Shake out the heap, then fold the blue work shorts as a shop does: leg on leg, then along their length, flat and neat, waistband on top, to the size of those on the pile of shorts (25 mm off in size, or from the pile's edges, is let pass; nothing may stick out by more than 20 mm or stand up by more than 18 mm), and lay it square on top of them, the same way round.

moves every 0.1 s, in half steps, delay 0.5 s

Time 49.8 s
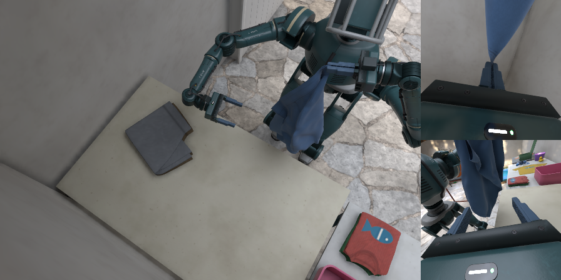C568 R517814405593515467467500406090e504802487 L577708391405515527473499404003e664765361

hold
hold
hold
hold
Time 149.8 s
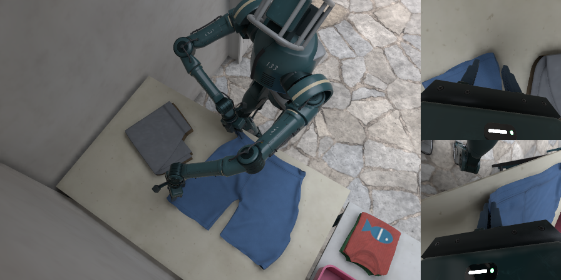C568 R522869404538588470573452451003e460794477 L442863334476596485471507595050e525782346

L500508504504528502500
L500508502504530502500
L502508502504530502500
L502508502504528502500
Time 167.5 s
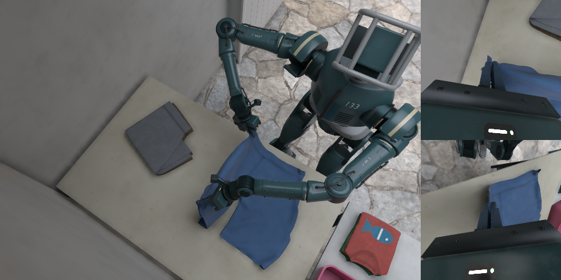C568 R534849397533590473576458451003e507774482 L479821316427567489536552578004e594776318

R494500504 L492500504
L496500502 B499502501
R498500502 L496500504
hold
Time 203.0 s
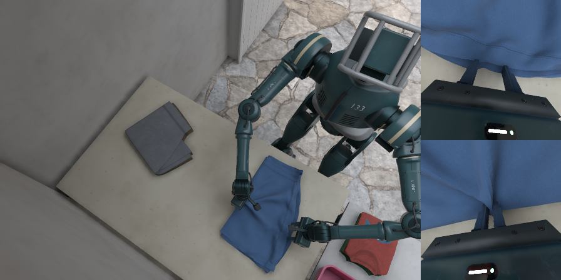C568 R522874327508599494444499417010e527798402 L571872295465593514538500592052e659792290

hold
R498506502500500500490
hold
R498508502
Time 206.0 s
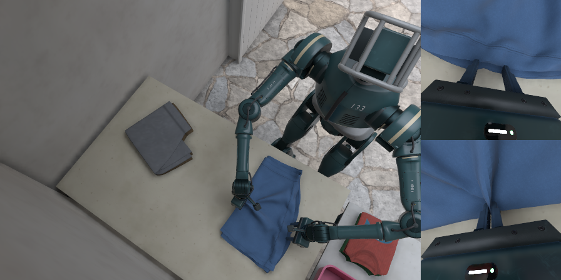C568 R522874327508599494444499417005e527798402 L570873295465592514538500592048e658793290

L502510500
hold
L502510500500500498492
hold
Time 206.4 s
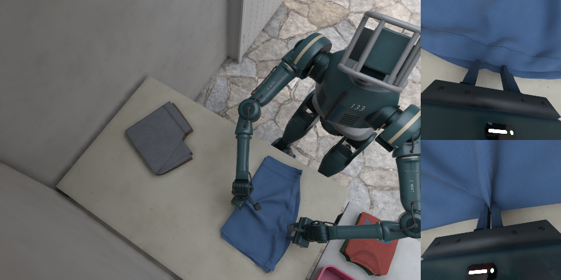C568 R522874327508599494444499417005e527798402 L570873295464592514538500592040e658793290

L502510498
hold
L502508498500500500493
hold
L502510500
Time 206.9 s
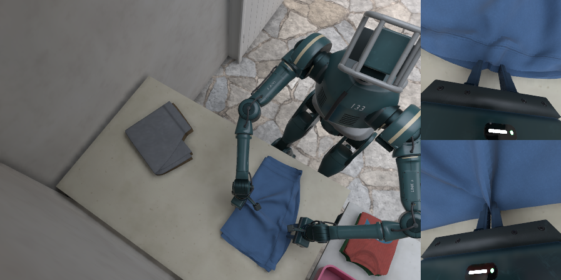C568 R522874327508599494444499417005e527798402 L570873295465592514538500592032e658793290

hold
L502510500500500498493
hold
hold
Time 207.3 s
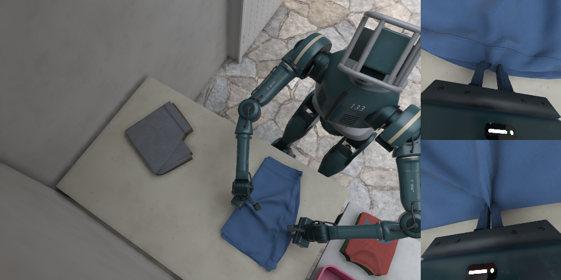C568 R522874327508599494444499417005e527798402 L570873295464592514538500592026e658793290

hold
L502510498500500498493
hold
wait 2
L504508500500500498495
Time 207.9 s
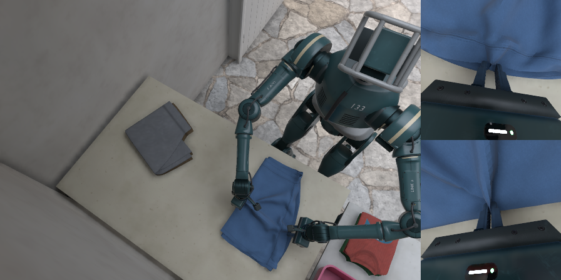C568 R522874327508599494444499417005e527798402 L570873295464592514538500592019e658793290

hold
L502510500
hold
L502510498500500498495
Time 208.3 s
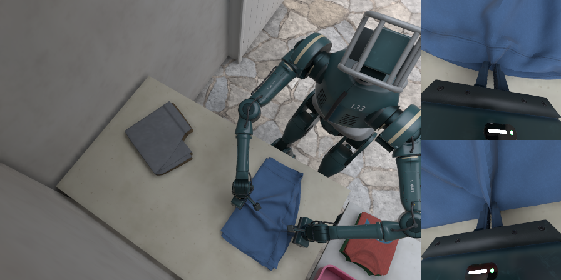C568 R522874327508599494444499417005e527798402 L570873295464592514538500592014e658793290

L502510498500500498495
L504510498
hold
hold
L504510498500500498490
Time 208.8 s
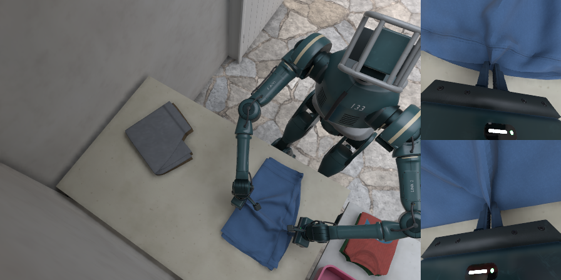C568 R522874327508599494444499417005e527798402 L570873295464592514538500592008e658793290

hold
hold
hold
hold
hold
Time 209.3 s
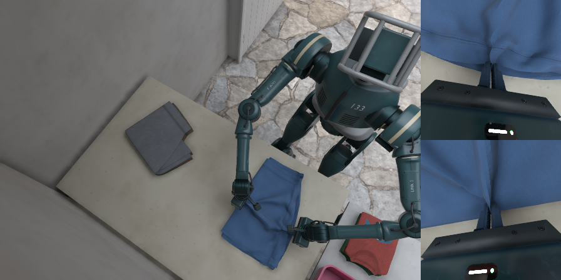C568 R522874327508599494444499417005e527798402 L570873295464592514538500592004e658793290

hold
R498500502 L504504498
R498492502 L504496498498502496500
R498480500500500498500 L502482498498504496500
R498470500498500496500 L500470498498504496500
R498466500 L502466498498504496500
R498466500500500496500 L500468500498506494500
R500464500 L500468498498506494500
R498464500498500498500 L500466500498506496500
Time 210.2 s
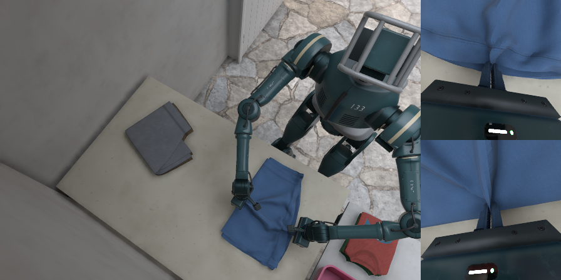C568 R521873328508600494444500417005e526797402 L570873295466593514539500592004e658792290

R500464500498500496500 L502466500498506496500
R500468502 L502468500498506496500
R500474500 L500474498498504496500
R498480500500500498500 L500482498
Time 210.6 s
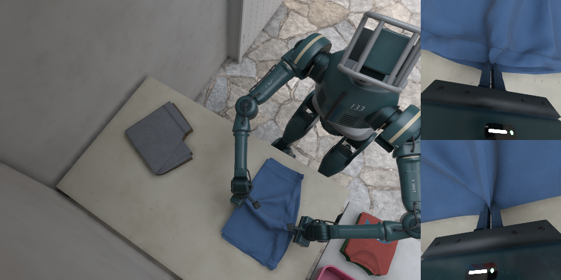C568 R521866327511599493444501417005e524793404 L571866295470594514542500591004e658789289

L500490500500502498500
hold
R500500500
hold
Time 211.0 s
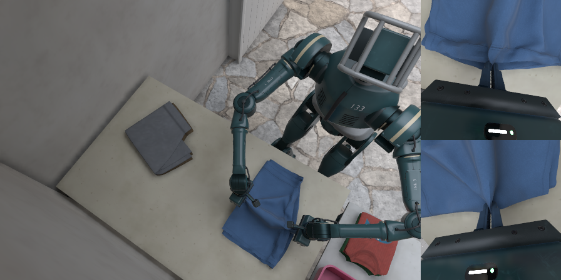C568 R521859328513599492444501417005e522790405 L571858295473595514546500589004e658786289

hold
hold
R500488500 L500488500
R500476502 L502476500
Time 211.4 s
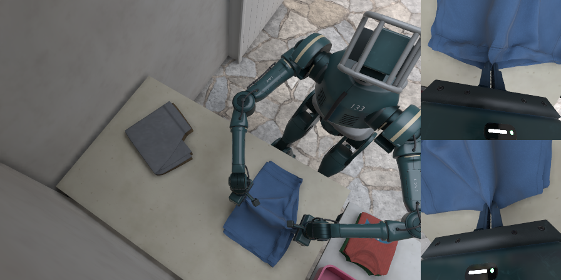C568 R521857328514599492444501417005e521790405 L571857295474596514547500588004e658785289

R500462502 L502462500498502500500
R500454502498498500500 L502454500
R500450502 L500448500500504500500
R500448502 L500448502
R500446502 L500448500500504498500
R500446500 L502448500
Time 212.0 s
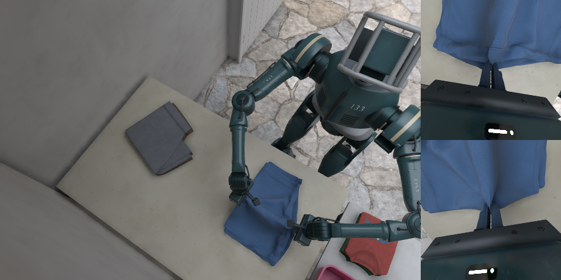C568 R521853328514599492444501417005e520788406 L571853295474596514547500588004e659784289

R502448502 L500446500500504498500e502472498
R502448502 L502448500
R500448502 L502448500500504500500
R500446500 L500448500
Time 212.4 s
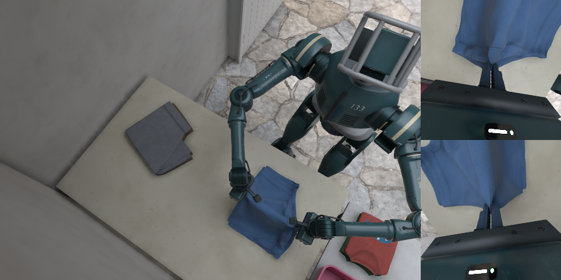C568 R521842328514599491445500417004e518782407 L571842295475596514549500587004e660780288

R500448502 L500448500500504500500
R500448502 L500448502
R500448502 L500446500498504498500
R502448502 L502446500
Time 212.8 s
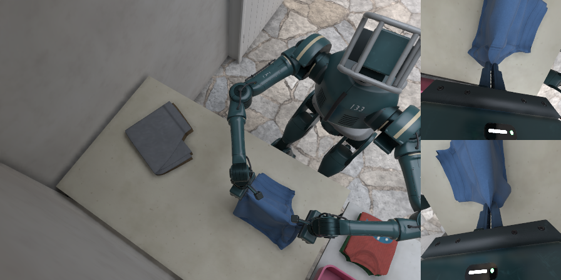C568 R521830328514599491445500417005e517777408 L571830295475596515551500586004e660775288

R500448502498500502500 L502448500
R500450502 L500450502500502500500
R500458502 L500458500500504500500
R500470500 L502472500
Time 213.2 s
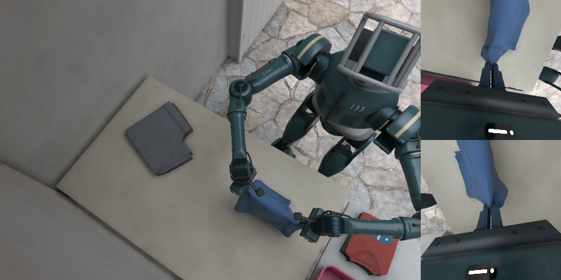C568 R521820328514599491445500417005e517772408 L571820295476596515553500585004e660771288

R500484500 L500484500
R500494500
hold
hold
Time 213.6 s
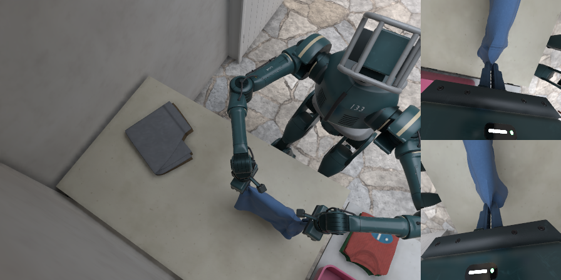C568 R522810329513599491445499417005e517767408 L572810295476596515555500584004e659768288

hold
hold
hold
hold
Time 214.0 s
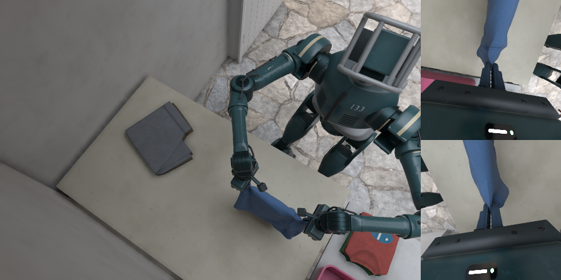C568 R522808329513599491445499417005e518766408 L571808295476596515555500584004e659767288

hold
hold
hold
hold
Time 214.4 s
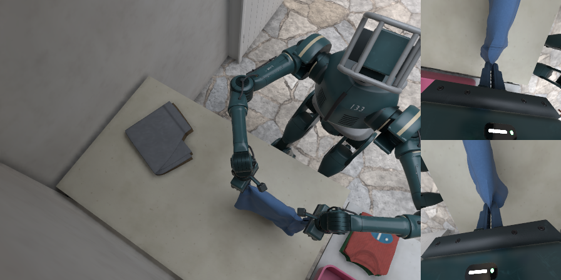C568 R522808329513599491445499417005e518766408 L571808295476596515555500584004e659767288

hold
hold
hold
hold
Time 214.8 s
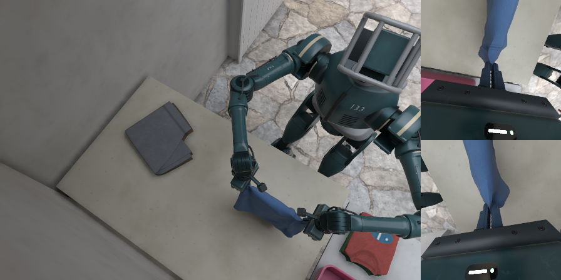C568 R522808329513599491445499417005e518766408 L571808295476596515555500584004e659767288

hold
hold
hold
hold
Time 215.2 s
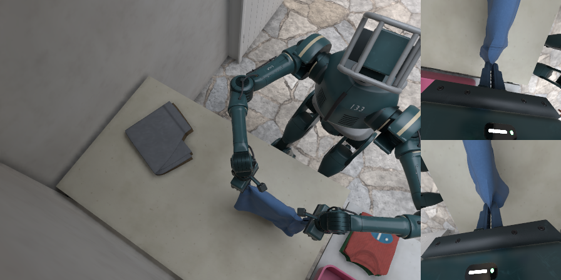C568 R522808329513599491445499417005e518766408 L571808295476596515555500584004e659767288

hold
hold
hold
hold
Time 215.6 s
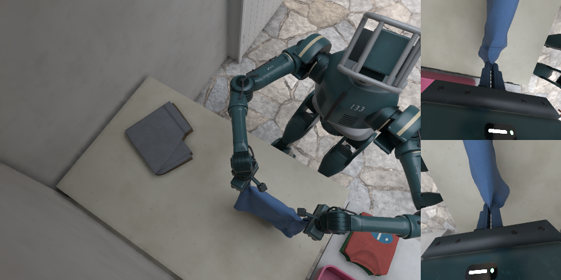C568 R522808329513599491445499417005e518766408 L571808295476596515555500584004e659767288

hold
hold
hold
hold
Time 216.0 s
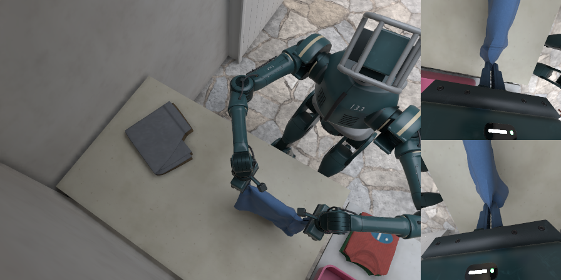C568 R522808329513599491445499417005e518766408 L571808295476596515555500584004e659767288

hold
hold
hold
hold
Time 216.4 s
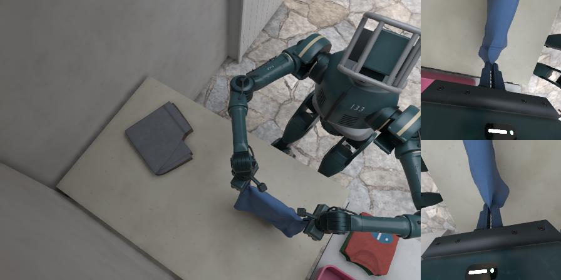C568 R522808329513599491445499417005e518766408 L571808295476596515555500584004e659767288

R500498502 L502498500
R502498502
R504498506500502500500 L504498504500502500500
R508496512 L506496508
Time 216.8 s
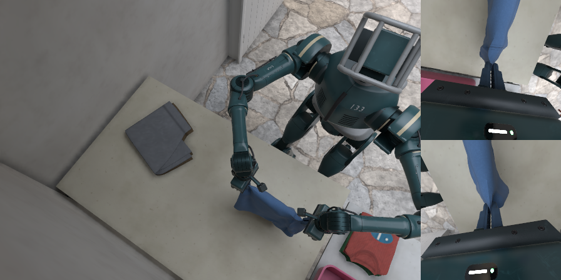C568 R522808329513599491445499417005e518766408 L571808295476596515555500584004e659767288

R514494520500504500500 L508494512500504500500
R520492528500506498500 L512492518500506500500
R528490536500508498500 L518492526500508500500
R535488546500508500500 L522488532500510500500
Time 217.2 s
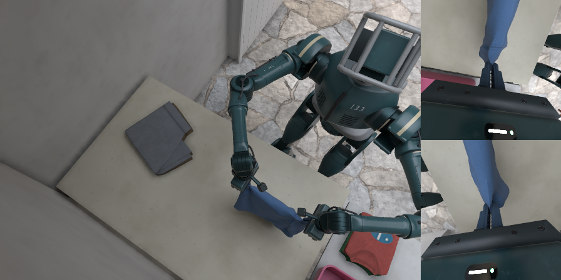C568 R522808329513599491444499417005e517766408 L572808296477596515555500583004e659767288

R543486555502510500500 L526486538500512498500
R547484563502514498500 L529484542500514498500e516486502
R553482569500516498500 L531482546500516500500
R557480575500516498500 L533482550502516500500
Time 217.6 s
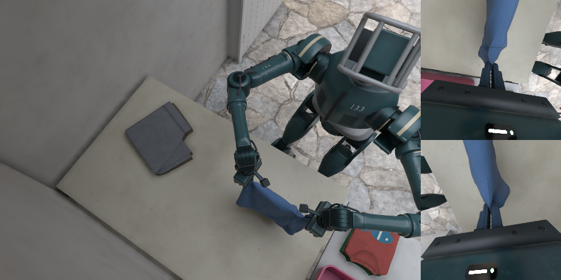C568 R527807336513599490440499420004e514766414 L575806300477596516559500581004e661767288

R557480577502516498500 L535482552502516500500
R557482575502516498500 L535482552500516500500
R555482571502514498500e491480544 L533482550500516500500
R551484569502514498500 L529484546500514498500
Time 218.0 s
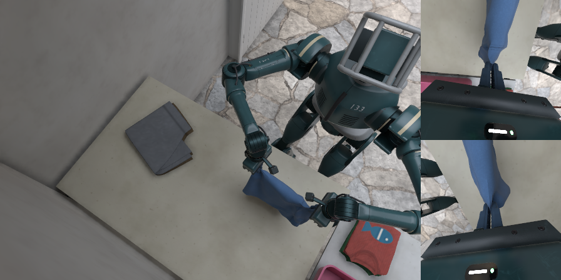C568 R536804347511599489434499425004e509764424 L580804308479596518566500575004e665765289

R543486559502512500500 L526486538502512498500
R539488551500510500500 L524488534502512500500
R531488542500508500500 L520490528500510500500
R524490534500508498500 L516492522500508500500
